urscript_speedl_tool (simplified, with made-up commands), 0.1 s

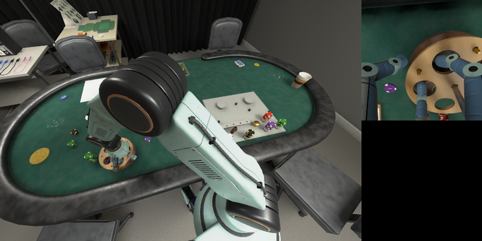R -286 637 205, -1 100 1, -95 -1 32, 51, tips 0 -34 146, 29 16 146, -29 17 146. Base. Camera 1477, 0 83 56, 100 0 0

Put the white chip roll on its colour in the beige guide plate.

speedl(in_tool([-0.010, -0.011, -0.096, 0.00, 0.00, 0.00]), a=5)
rq_move(163)
set_thumb([0.000, 0.000, 0.000])
set_index([0.000, 0.000, 0.000])
set_middle([0.000, 0.000, 0.000])
set_base([0.000, 0.000, 0.00])
